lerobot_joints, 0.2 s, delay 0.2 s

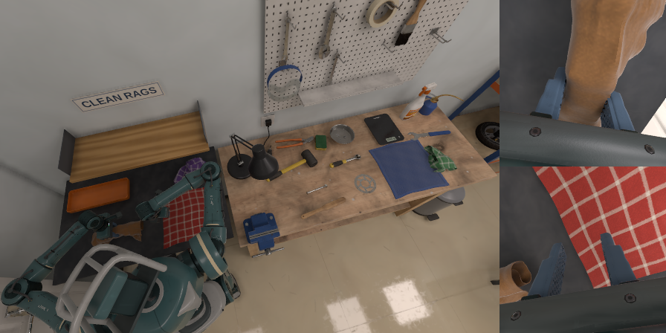R joints 98 33 -91 126 -97 94 -54, 376 -96 131, 24 -7 -97, -55 -83 -8, 40. L joints 94 38 -98 103 92 -85 -44, 453 147 74, 0 1 -100, -95 31 0, 34. Torso joints 424. Base. Camera -163 -303 1218, 41 -23 -88, -55 -83 -4
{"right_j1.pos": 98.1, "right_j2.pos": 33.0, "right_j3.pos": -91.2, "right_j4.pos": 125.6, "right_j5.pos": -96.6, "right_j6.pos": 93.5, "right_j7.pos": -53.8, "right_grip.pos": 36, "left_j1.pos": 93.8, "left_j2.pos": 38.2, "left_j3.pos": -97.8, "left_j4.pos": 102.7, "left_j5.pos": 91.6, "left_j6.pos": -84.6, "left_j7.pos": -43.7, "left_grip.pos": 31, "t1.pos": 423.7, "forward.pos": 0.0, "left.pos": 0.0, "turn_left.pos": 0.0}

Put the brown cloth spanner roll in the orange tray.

{"right_j1.pos": 98.1, "right_j2.pos": 32.9, "right_j3.pos": -91.2, "right_j4.pos": 125.6, "right_j5.pos": -96.7, "right_j6.pos": 93.5, "right_j7.pos": -53.8, "right_grip.pos": 36, "left_j1.pos": 94.7, "left_j2.pos": 39.2, "left_j3.pos": -96.8, "left_j4.pos": 101.5, "left_j5.pos": 92.2, "left_j6.pos": -86.0, "left_j7.pos": -33.0, "left_grip.pos": 22, "t1.pos": 423.8, "forward.pos": -0.1, "left.pos": 0.0, "turn_left.pos": 0.0}
